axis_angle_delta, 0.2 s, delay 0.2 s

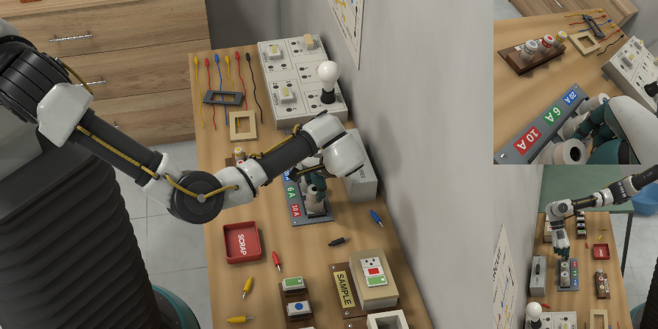R 443 -448 67, 1 -1 -100, 45 89 -1, 17, tips 16 25 124, 16 69 125, 7 45 63, -10 42 56, -22 41 51. Base. Camera -320 -1013 1093, 50 51 -70, 66 -74 -7

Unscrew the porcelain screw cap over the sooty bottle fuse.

position: 0.0 0.0 0.0; rotation: 0.02 0.02 1.00 21.9; gripper: 0.2; thumb: 0.0 1.4 -0.4; index: 0.2 -1.8 -0.5; middle: 0.0 0.0 0.0; ring: 0.0 0.0 0.0; little: 0.1 -0.1 0.1
base: 0.0 0.0 0.0
